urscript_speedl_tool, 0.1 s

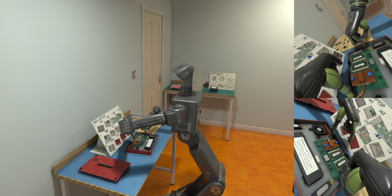R -13 813 1662, 1 100 -1, -96 0 -28, 0, tips 21 44 80, 17 47 124, 6 44 74, -10 40 66, -22 39 60. L -130 798 1553, 7 96 26, 3 26 -96, 60, tips 15 5 124, 15 -95 125, 6 -44 74, -10 -41 66, -21 -39 60. Base. Camera 877, 0 29 96, 100 0 0

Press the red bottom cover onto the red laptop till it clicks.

speedl(in_tool([-0.106, -0.035, -0.135, 0.04, 0.44, 0.00]), a=5) # right
rq_move(255) # right
set_thumb([0.000, 0.000, 0.000]) # right
set_index([0.000, 0.000, 0.000]) # right
set_middle([0.000, 0.000, 0.000]) # right
set_ring([0.000, 0.000, 0.000]) # right
set_little([0.000, 0.000, 0.000]) # right
speedl(in_tool([-0.071, 0.143, -0.109, -0.16, 0.03, 0.21]), a=5) # left
rq_move(132) # left
set_thumb([0.000, 0.000, 0.000]) # left
set_index([0.000, 0.051, -0.075]) # left
set_middle([0.000, 0.000, 0.000]) # left
set_ring([0.000, 0.000, 0.000]) # left
set_little([0.000, 0.000, 0.000]) # left
set_base([0.000, 0.000, 0.00])
